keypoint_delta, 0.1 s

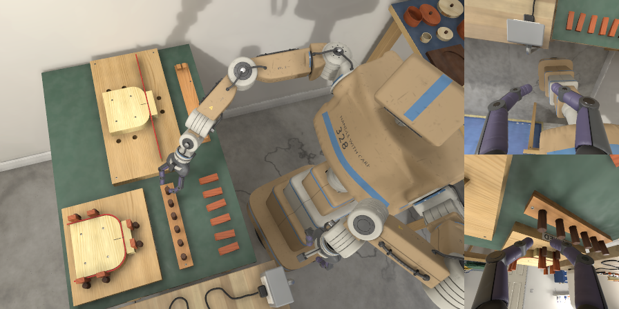R -160 1231 384, -40 82 -42, 73 0 -68, 28, tips 0 -22 146, 0 22 147. L 290 994 127, 0 100 0, -45 0 89, 32, tips 0 24 146, 0 -24 147. Base. Camera 1327, 6 92 38, 100 -6 0

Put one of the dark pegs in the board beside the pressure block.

R498524499498500504504500498i500500500 L500500500498500504502500496t500501500i500500501 B500500500
